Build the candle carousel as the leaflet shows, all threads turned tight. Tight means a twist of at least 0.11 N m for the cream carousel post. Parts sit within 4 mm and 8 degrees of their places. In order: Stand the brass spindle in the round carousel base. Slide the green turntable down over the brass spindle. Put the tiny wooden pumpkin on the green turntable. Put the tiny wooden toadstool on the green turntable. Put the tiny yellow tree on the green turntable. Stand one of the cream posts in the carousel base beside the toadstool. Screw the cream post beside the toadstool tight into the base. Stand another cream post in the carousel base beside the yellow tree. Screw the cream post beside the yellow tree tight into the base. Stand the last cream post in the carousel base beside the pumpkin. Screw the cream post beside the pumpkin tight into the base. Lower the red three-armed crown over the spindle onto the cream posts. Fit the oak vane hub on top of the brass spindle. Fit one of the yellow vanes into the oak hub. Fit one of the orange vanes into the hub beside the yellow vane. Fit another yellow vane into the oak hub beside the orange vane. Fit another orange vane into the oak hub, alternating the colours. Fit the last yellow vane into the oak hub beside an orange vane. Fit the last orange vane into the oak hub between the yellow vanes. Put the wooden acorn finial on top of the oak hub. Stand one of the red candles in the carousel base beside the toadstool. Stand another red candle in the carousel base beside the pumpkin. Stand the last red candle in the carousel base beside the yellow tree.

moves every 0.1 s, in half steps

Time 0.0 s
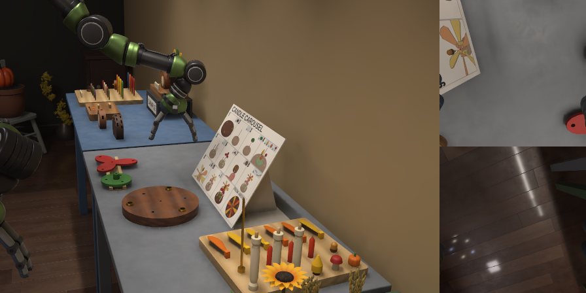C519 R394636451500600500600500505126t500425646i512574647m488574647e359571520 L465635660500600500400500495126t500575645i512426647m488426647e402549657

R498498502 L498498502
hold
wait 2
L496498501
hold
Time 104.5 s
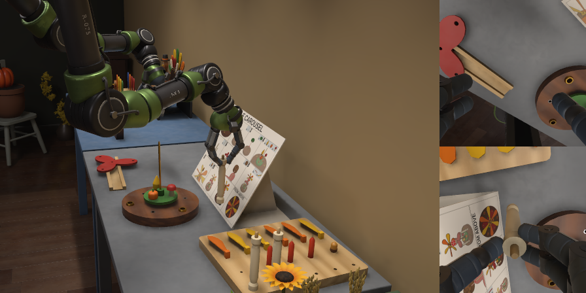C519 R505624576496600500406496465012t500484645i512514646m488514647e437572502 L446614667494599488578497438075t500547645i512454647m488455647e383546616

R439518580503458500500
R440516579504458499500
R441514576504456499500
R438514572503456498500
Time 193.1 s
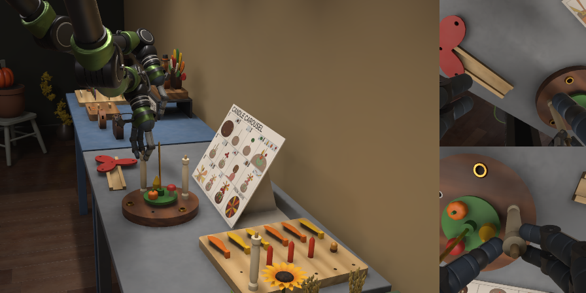C519 R446636613500600500441500581014t500483644i512515646m488514646e430557543 L446614667494599488578497438075t500547645i512454647m488455647e383546616

R500500497500500500500
Rt500503499m500498499
hold
Rt500504499i500498500
R500500497500484500500t500501499i500501500m500501499
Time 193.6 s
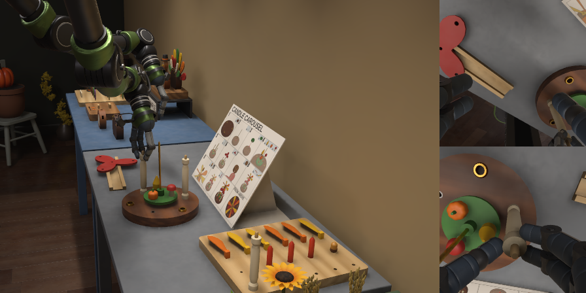C519 R446636613500600500441500581014t500484643i512515646m488514646e430557544 L446614667494599488578497438075t500547645i512454647m488455647e383546616

R500498497500454500500
R500498497500420500500t500500499m500501499
R502498496502392499500i500501500
R502496496502378499500
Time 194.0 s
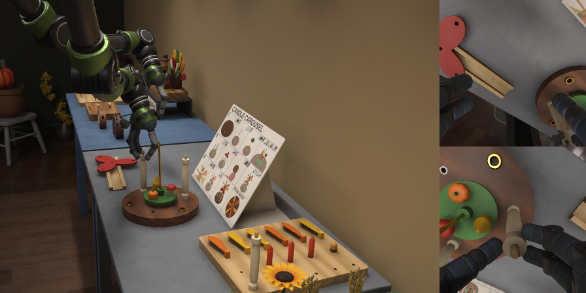C519 R446636613499600500413499550016t500483643i512517646m488516645e428561537 L446614667494599488578497438075t500547645i512454647m488455647e383546616

R500496497502370499500
R502496499500370500500
R503498500502368499500
R501498502502368499500
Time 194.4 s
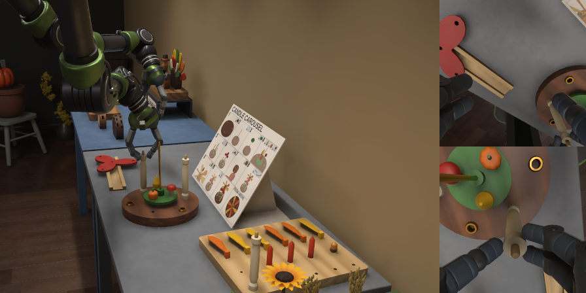C519 R446636613499600499404499472016t500483643i512517646m488516645e427568523 L445614667494599488578497438075t500547645i512454647m488455647e383546616

R501500502503368500500i500499500m500500501
R498500501503378500500t500500501i500497499
R499500498503392500500t500507498i500492497m500494498
R499498498t500515494i500485494m500487495
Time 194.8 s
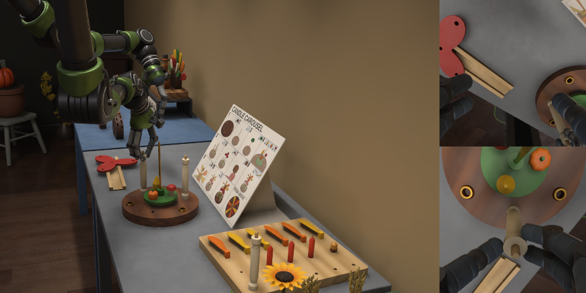C519 R446636613500600498450499413015t500483643i512515645m488516645e429571513 L446614667494599488578497438075t500547645i512454647m488455647e383546616

R500498497503500500500t500521490i500482493m500483493
R500498497501562502500t500514494i500488496m500488496
R502498499500604500500t500513495
R502496499502622499500
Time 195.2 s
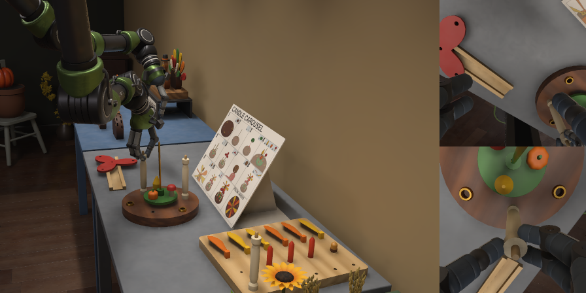C519 R446636613499600499433498426011t500485642i512513645m488514645e428570515 L446614667494599488578497438075t500547645i512454647m488455647e383546616

R502496496500630497500t500514494m500488495
R502496496500632497500t500517493i500486495m500486495
R501498494499632498500t500519492i500484494m500484494
R501498494499632498500t500519491i500484493m500483493
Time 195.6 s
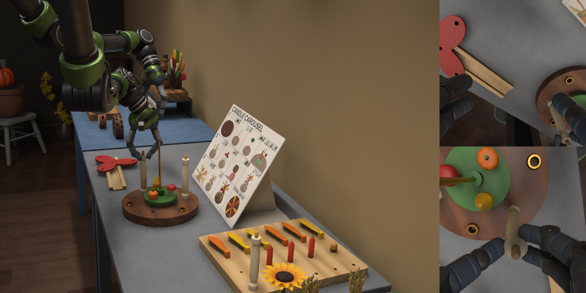C519 R446636613499600500400499497011t500486643i512513645m488515645e427566527 L446614667494599488578497438075t500547645i512454647m488455647e383546616

R498498494499632498500
R498498494499626498500t500509496i500492497m500492497
R498498497497612500500t500500499i500500501m500500501
R499498498498566501500t500499500i500502500m500502500
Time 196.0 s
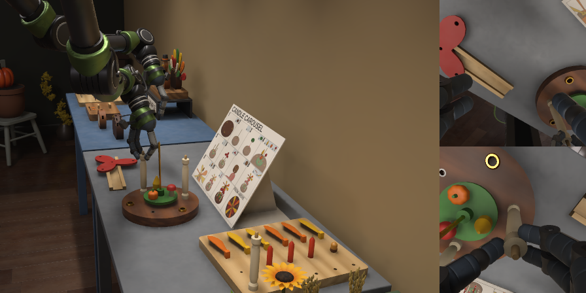C519 R446636613500600501426500567012t500485643i512514645m488515645e429559540 L446614667494599488578497438075t500547645i512454647m488455647e383546616

R500498497498500501500t500499500i500502500m500502500
R500500497498438501500
R500498497500396500500
R502498496500378500500
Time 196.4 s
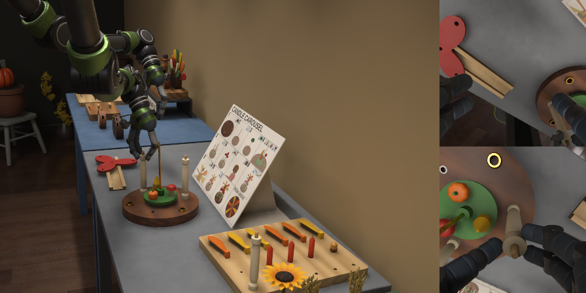C519 R446636613499600500413500550016t500483643i512516646m488517645e428561537 L446614667494599488578497438075t500547645i512454647m488455647e383546616

R500496497500370500500
R502496499500370500500
R501498502502368499500
R500500500502368499500
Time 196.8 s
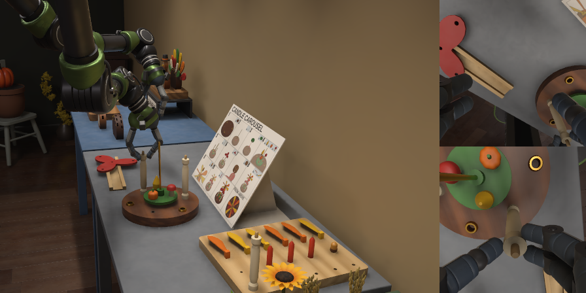C519 R446636613499600499404499472016t500483643i512516646m488517646e427568523 L445614667494599488578497438075t500547645i512454647m488455647e383546616

R499500498502368499500
R499500498502378499500t500498501
R499500498503392500500t500503500i500496499m500496499
R499498498504420499500t500509498i500492498m500492498
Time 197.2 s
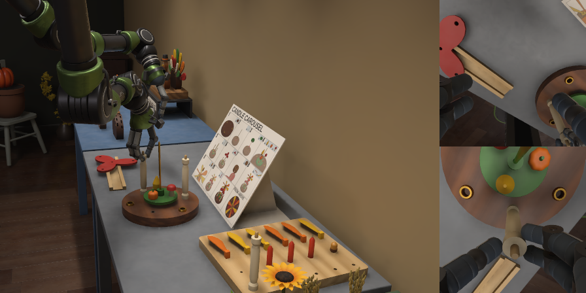C519 R446636613500600499450499413017t500482644i512516645m488516645e429571513 L446614667494599488578497438075t500547645i512454647m488455647e384546616

R500498497503454500500t500510497i500492498
R500498497502482499500t500508497
Rt500504499i500495499m500496499
Rt500502500i500497500m500498500
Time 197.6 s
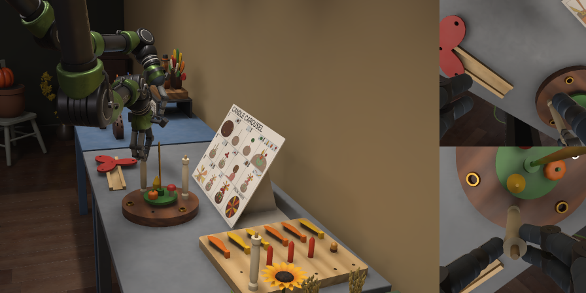C519 R446636613500600500469500405013t500484644i512514646m488514645e429571511 L446614667494599488578497438075t500547645i512454647m488455647e383546616

Rt500501500i500498500m500499500
Rt500500501i500499500m500500501
Rt500499500
R499502496t500499500i500501500m500501500
Rt500499500
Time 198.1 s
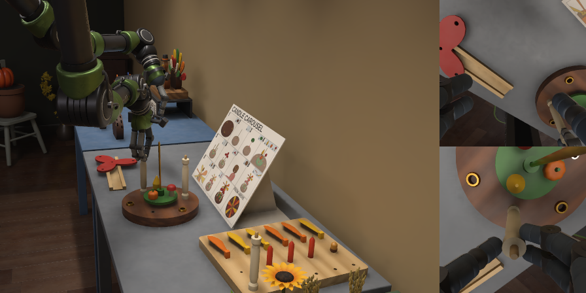C519 R446636613500600500469500405016t500482645i512515646m488516646e429571511 L446614667494599488578497438075t500547645i512454647m488455647e383546616

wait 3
Rt500504499i500496499m500497499
Rt500511496i500491497m500491497
Rt500517493i500486495m500486495
Rt500518492i500487495m500486495
R499498498500508500500
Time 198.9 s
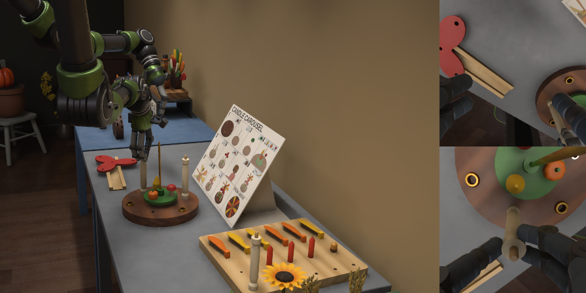C519 R446637613500600500468500405011t500484644i512512645m488513645e429571511 L446614667494599488578497438075t500547645i512454647m488455647e383546616

R499496498500522500500i500488495
R499496498500536500500
R500496497501544502500
R500496497501546502500
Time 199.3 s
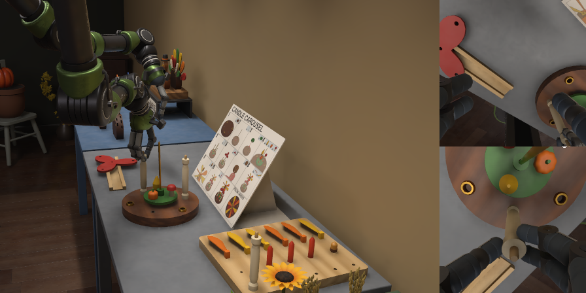C519 R446637613500600500449499414011t500484644i512512645m488513645e429571512 L446614667494599488578497438075t500547645i512454647m488455647e383546616

R499496498500544500500
R499496498500544497500
R500496497502544499500
R500496497500544500500
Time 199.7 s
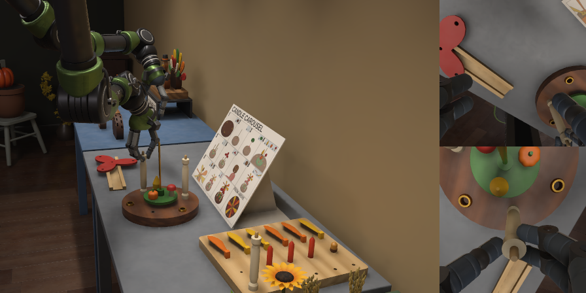C519 R446637613500600500427500431011t500484644i512512645m488513645e428570515 L446614667494599488578497438075t500547645i512454647m488455647e383546616

R499496498500544500500
R499496498500546500500
R499496496500546500500
R500496497500544500500
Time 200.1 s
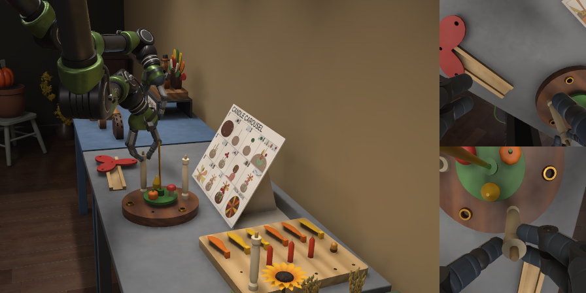C519 R446637613499600500411499455011t500484644i512512645m488513646e427569518 L446614667494599488578497438075t500547645i512454647m488455647e383546616

R500496497499544498500
R499496496499544498500
R498496497500544500500
R500496497500544500500
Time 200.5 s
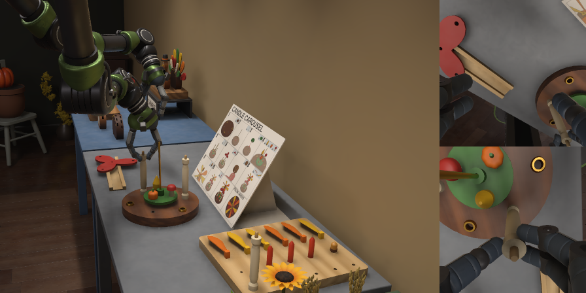C519 R446637613499600500402499481011t500484644i512512645m488513646e427568523 L446614667494599488578497438075t500547645i512454647m488455647e383546616

R500496497500544500500
R500496497500544500500
R499496496500544500500
R500496497500546500500
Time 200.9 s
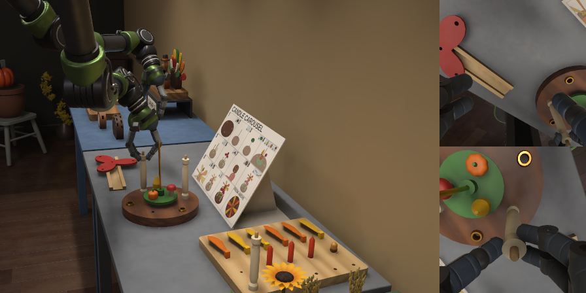C519 R446637613499600500400499508011t500484644i512512645m488513646e427565528 L446614667494599488578497438075t500547645i512454647m488455647e383546616

R500496497499546498500
R500496497499544498500
R499496496500544500500
R499496496500544500500
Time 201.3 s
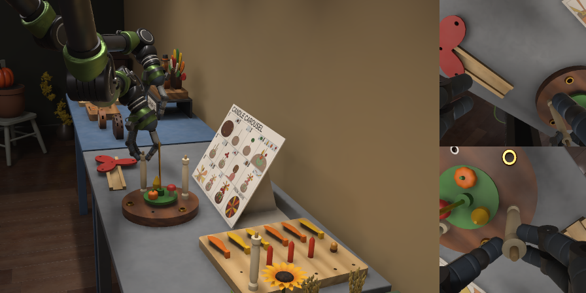C519 R446637613500600500407500535011t500484644i512512645m488514646e427563533 L446614667494599488578497438075t500547645i512454647m488455647e383546616

R500496497500544500500
R500496497500544500500m500486494
R499496496500546500500
R499496496500540500500
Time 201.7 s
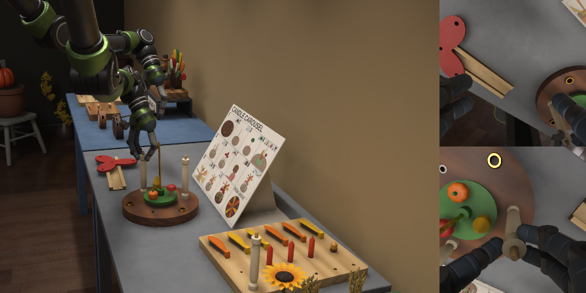C519 R446637613500600500420499560011t500484644i512512645m488514646e428560538 L446614667494599488578497438075t500547645i512454647m488455647e383546616

R500498497500498500500
R500498497
hold
hold
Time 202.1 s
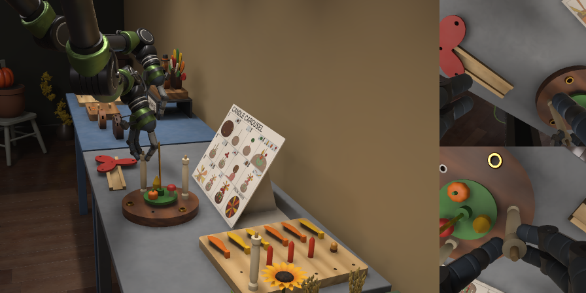C519 R446637613500600500417499556011t500484644i512512645m488513645e428560538 L445614667494599488578497438075t500547645i512454647m488455647e383546616

hold
Rt500514494i500489496m500487495
Rt500507498i500495498m500494498
Rt500499500i500501500m500501500
Rt500498500i500502500m500502500
Rt500497500i500503500m500503500
Rt500497500i500503500m500504500
Rt500495500i500507500m500506500
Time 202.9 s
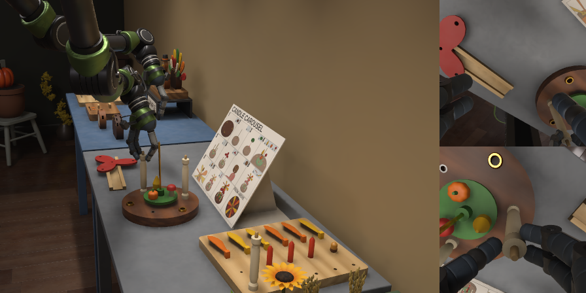C519 R446637613500600500417500556018t500481644i512516646m488517646e428560538 L446614667494599488578497438075t500547645i512454647m488455647e383546616

Rt500496501i500507501
Rt500497501m500504501
Rt500498501
hold
R499486496i500501500m500501500 L479504508
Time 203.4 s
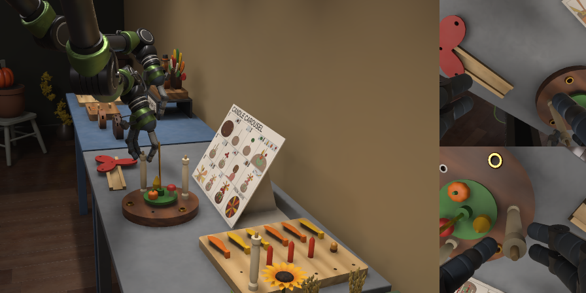C519 R446637613500600500417500556028t500477645i512522647m488522647e428560538 L446614667494599488578497438075t500547645i512454647m488455647e383546616

R500468497t500498500i500502500m500502500 L452514522
R503452500501500502500t500497500i500503500m500503500 L423522532502498499500
R506448505501498504500t500498500m500502500 L409526537
R526450516504494509500 L402526537502496499500
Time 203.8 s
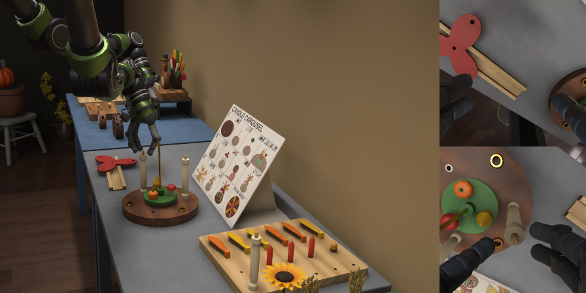C519 R446630613499600501417498556033t500474645i512525647m488525647e428561537 L434618673495599489579497439075t500547645i512454647m488455647e378548617

R552454529506488515500 L399528537502496499500
R581460539509484513500 L400528536503496498500
R599462543512482506500 L402528537505494497500
R606464543514482495500 L402526537507494495500
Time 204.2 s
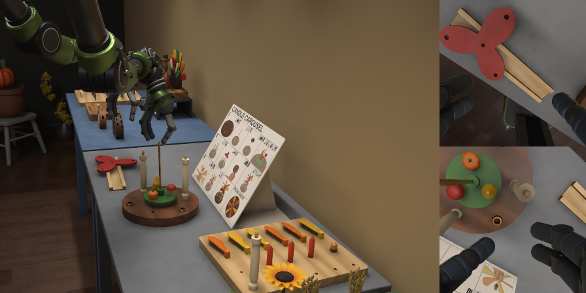C519 R458623620491599505413490548034t500474645i512525647m488525647e434559540 L416623680497599490580496441075t500547645i512454647m488455647e369551618

R609464544516482489500 L402526537509494496500
R609464544517482486500 L402526534511494495500
R606466543517482486500 L407524531513496494500
R603464543517482486500 L431516519
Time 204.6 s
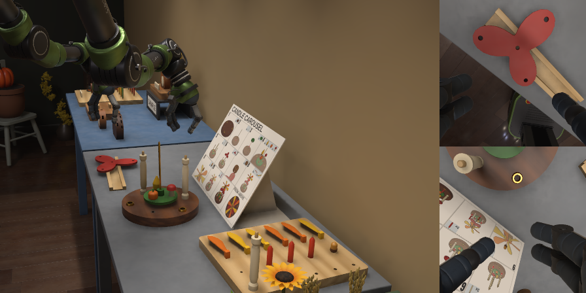C519 R478617629497599514407492537034t500474645i512525647m488525647e441555544 L399628687501600496582497444075t500547645i512454647m488455647e360554618

R601464539517482486500 L464508508
R576472528512488489500
R542484512
R513494501503498498500
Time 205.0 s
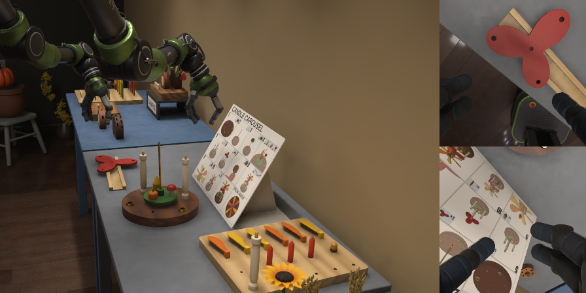C519 R492612635501598521404495529034t500474645i512525647m488525647e446552546 L395630689502600497583497444075t500547645i512454647m488455647e358554618

hold
hold
hold
L499498496
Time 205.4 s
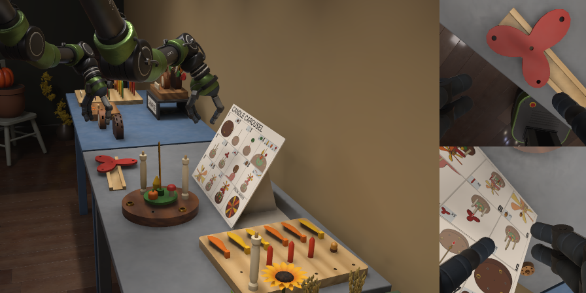C519 R492612635502598521404496528034t500474645i512525647m488525647e446553546 L394630689502600497583497444075t500547645i512454647m488455647e358554618

B500500499
B499502493
B498506482
B497509470
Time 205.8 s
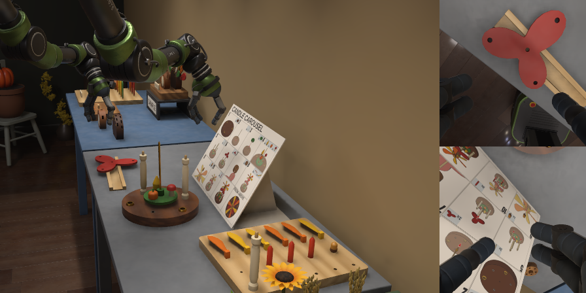C519 R494612632502598521405495531034t500474645i512525647m488525647e446553544 L398630688502600497581497442075t500547645i512454647m488455647e359554618

B496512459
B494515450
B494518442
B493520435
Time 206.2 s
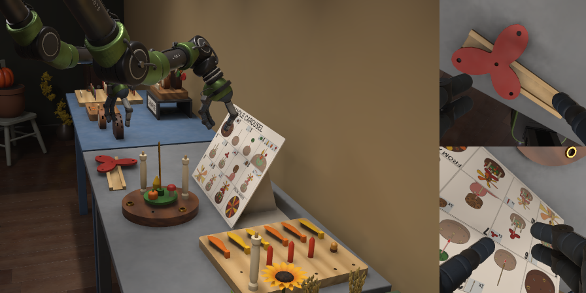C519 R504612616505598521410495544034t500474645i512525647m488525647e443553536 L417630685501600497572497430075t500547645i512454647m488455647e369554622

B493522429
B493523425
B493524423
B492524423
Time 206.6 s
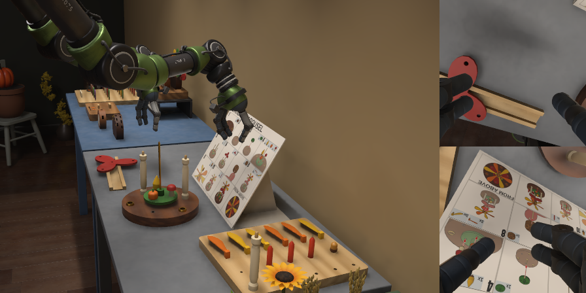C519 R515612588510598519423495563034t500474645i512525647m488525647e438553524 L446630675501600497554497416075t500547645i512454647m488455647e385554624

B493523424
L497496496501498498500 B493522427
B493521431
L499498497 B494519438
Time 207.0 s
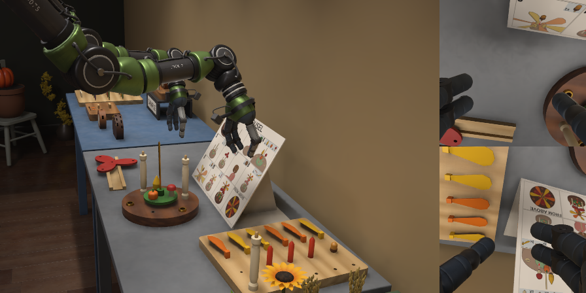C519 R519612559514598516439495579034t500474645i512525647m488525647e430553513 L471630659500600497535497406075t500547645i512454647m488455647e400555623

B495517445
B495514454
B496511464
B497507475
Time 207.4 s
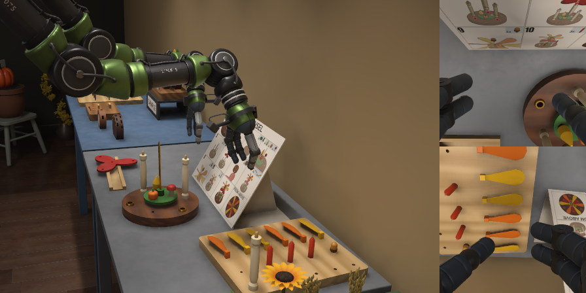C519 R519612540516598514451495587034t500474645i512525647m488525647e423553508 L486630646500600497521497402075t500547645i512454647m488455647e410555621

B498504486
hold
hold
hold
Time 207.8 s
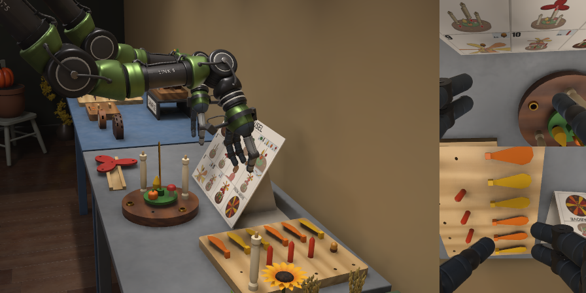C519 R518612536516598514453495588034t500474645i512525647m488525647e422553507 L488630644500600497519497402075t500547645i512454647m488455647e411555620

hold
R504510464495498503500
R510522427491494507500
R514532395486492510500
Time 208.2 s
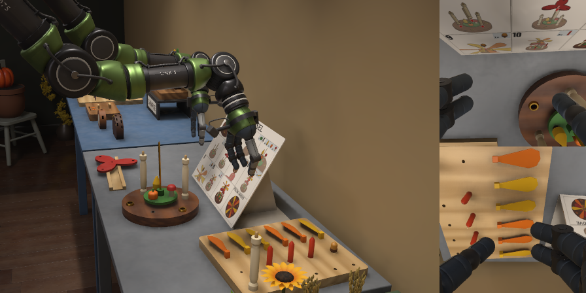C519 R519614531514598511452497588034t500474645i512525647m488525647e423553505 L488630644500600497519497402075t500547645i512454647m488455647e411555620

R513534385486490512500
R512536382486488512500
R512536382486486510500
R511536384490486509500
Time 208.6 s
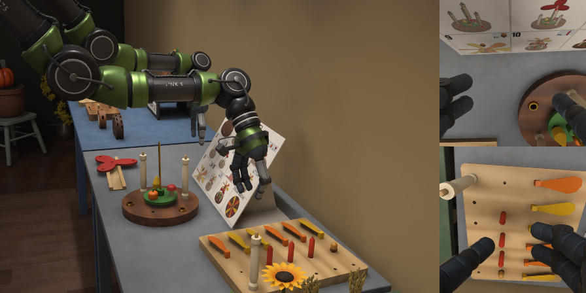C519 R522620510507600504446500584034t500474645i512525647m488525647e426552498 L488630644500600497519497402075t500547645i512454647m488455647e411555620

R511534388492486509500
R506534402494486509500
R503534419497490508500
R500524449499494504500
